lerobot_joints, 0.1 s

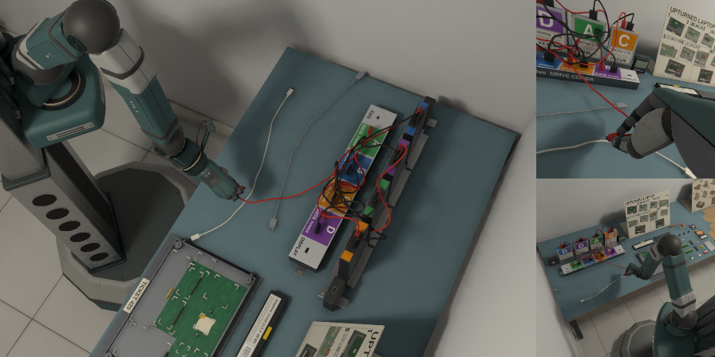R joints 48 40 134 -35 36, 390 -318 62, 36 12 -92, 24 -97 -3, 0, tips 15 36 124, 16 53 126, 6 45 63. Torso joints 681. Base. Camera 342 -997 1431, 8 44 -89, 94 -33 -7
{"j1.pos": 47.9, "j2.pos": 39.8, "j3.pos": 134.3, "j4.pos": -34.9, "j5.pos": 36.0, "grip.pos": 0, "thumb_x.pos": 15.0, "thumb_y.pos": 35.6, "thumb_z.pos": 123.9, "index_x.pos": 16.3, "index_y.pos": 53.2, "index_z.pos": 125.8, "middle_x.pos": 6.5, "middle_y.pos": 44.9, "middle_z.pos": 62.8, "t1.pos": 681.0, "forward.pos": 0.0, "left.pos": 0.0, "turn_left.pos": 0.0}

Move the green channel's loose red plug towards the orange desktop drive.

{"j1.pos": 48.9, "j2.pos": 35.4, "j3.pos": 134.0, "j4.pos": -24.2, "j5.pos": 28.0, "grip.pos": 0, "thumb_x.pos": 16.0, "thumb_y.pos": 46.2, "thumb_z.pos": 120.7, "index_x.pos": 18.4, "index_y.pos": 41.2, "index_z.pos": 121.1, "middle_x.pos": 6.4, "middle_y.pos": 44.9, "middle_z.pos": 62.7, "t1.pos": 681.0, "forward.pos": 0.0, "left.pos": 0.0, "turn_left.pos": 0.0}
